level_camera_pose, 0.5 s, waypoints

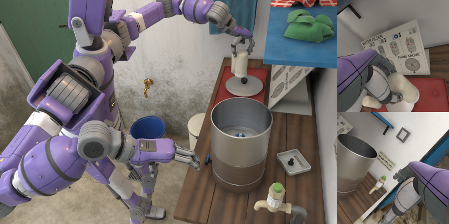R -56 571 427, 31 95 2, 95 -31 7, 96, tips 15 -12 123, 21 106 124, 4 106 125, -13 107 122. L 245 632 1057, 0 100 0, -97 0 -26, 44, tips 15 -17 124, 24 -76 126, 6 -75 125, -10 -43 56. Base. Camera 921, -8 66 75, 99 12 0
R486643357531595502595469507096t500500500i500500500m500500500r500500500 L561658514500600500403500474044t500500500i500500500m500500500r500500500 B500500500

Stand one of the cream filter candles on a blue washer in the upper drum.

L550645488501600500401501483028t502472493i499514497m500513496
